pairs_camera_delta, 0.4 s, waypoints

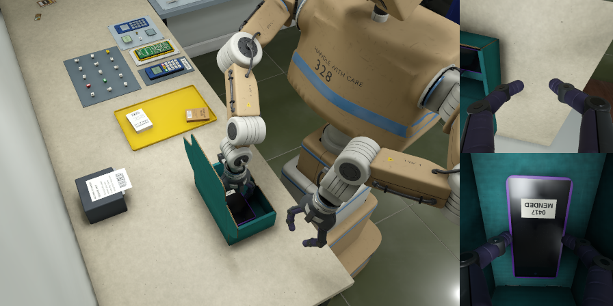R 11 142 1215, -2 62 78, 89 -34 29, 63, tips 0 -39 146, 0 41 146. L 173 202 1023, -24 61 75, 63 69 -36, 32, tips 0 25 146, 0 -24 146. Base. Camera 1053, 2 -63 -78

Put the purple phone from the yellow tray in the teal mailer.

R: position x=+0 y=+0 z=+0 rotation rx=-0.1 ry=-0.1 rz=+0.1 grip=+10 thumb thumb_x=+0 thumb_y=-6 thumb_z=+0 index index_x=+0 index_y=+6 index_z=+0 | L: position x=+0 y=+0 z=+0 grip=+1 thumb thumb_x=+0 thumb_y=+0 thumb_z=+0 index index_x=+0 index_y=+0 index_z=+0
